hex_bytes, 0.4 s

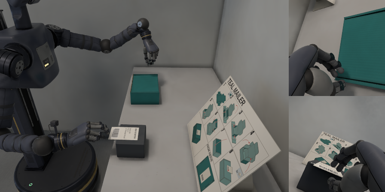R -166 548 637, 81 50 30, 54 -84 -3, 20, tips 15 30 124, 24 66 125, 6 64 125, -10 40 65, -22 39 59. L 18 468 1201, -8 99 11, -56 -14 82, 11, tips 15 -34 124, 24 -60 125, 6 -60 125, -10 -40 66, -21 -39 60. Base. Camera 1380, -1 51 86, 100 1 0

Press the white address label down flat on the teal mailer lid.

82A8B097B7EA807804C478017B181680082580D8008298158007F3819800800800800800800800800800E17800800800800800800800800800800800800800800800800800800
